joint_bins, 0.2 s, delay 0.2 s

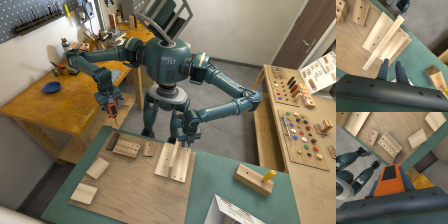R joints 98 40 -83 107 -79 100 8, 423 -148 343, -1 0 -100, 87 -49 -1, 42. L joints 94 60 -97 114 -90 87 -97, 416 263 238, 0 1 -100, -50 87 1, 20. Torso joints 482. Base. Camera 885 293 978, -65 -19 -74, -34 94 5

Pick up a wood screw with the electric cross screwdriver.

128 128 128 128 128 128 128 74 128 128 128 128 128 128 128 47 128 128 128 106
